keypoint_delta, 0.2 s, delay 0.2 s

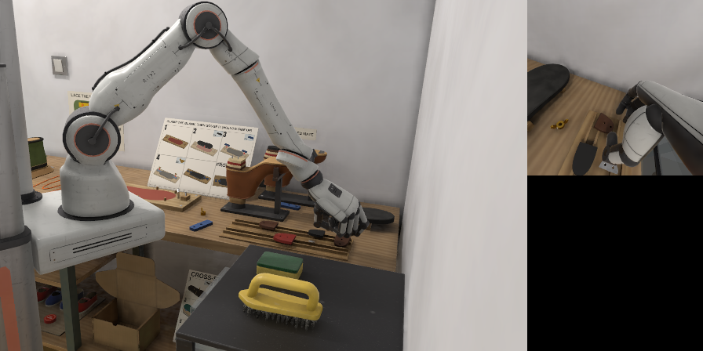R 251 527 1185, 9 96 28, 91 3 -41, 28, tips 23 32 154, 23 101 157, 9 62 105, -14 57 94, -30 56 85. Base. Camera 577, 1 29 96, 100 -5 0

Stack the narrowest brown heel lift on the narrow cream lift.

R505504506t500500500i500500500m499501500r500501500l500501500
